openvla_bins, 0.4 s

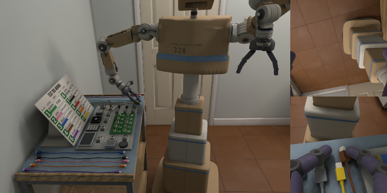R -48 34 1616, 75 66 3, -27 35 -90, 20, tips 0 -18 146, 0 18 147. L 482 -109 965, 5 89 45, -96 -8 26, 126, tips 0 75 146, 0 -74 147. Base. Camera 772, -5 -89 -45

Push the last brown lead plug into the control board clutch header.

123 129 123 143 90 107 40 128 128 128 128 128 128 128 128 128 128 128 128 255 128 128 128 128 128 128 128 128 128
